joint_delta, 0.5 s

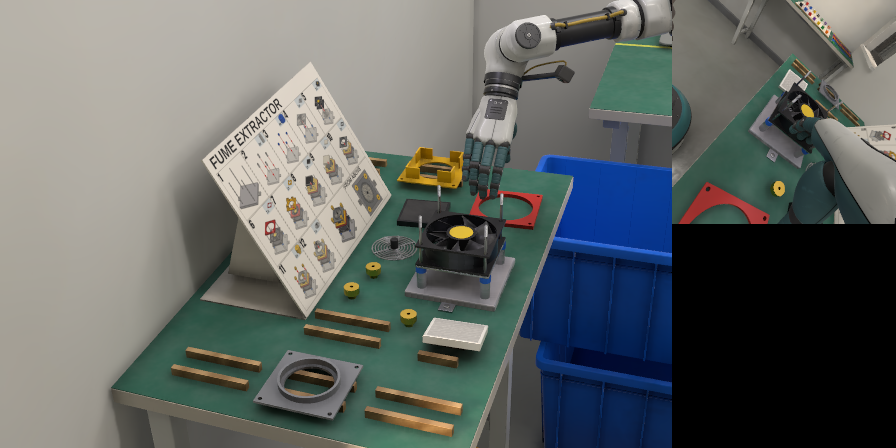R joints -6 61 98 93 -66 -64, 372 -416 110, 4 1 -100, 47 88 2, 96, tips 15 -25 116, 21 119 116, 4 119 118, -12 119 114, -28 116 94. Torso joints 438. Base. Camera 815 1012 893, -9 -86 -50, -99 14 -6

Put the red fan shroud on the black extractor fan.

R504453323512475311500t500500499i500499501m500500500r500500500l500500500 B500500500
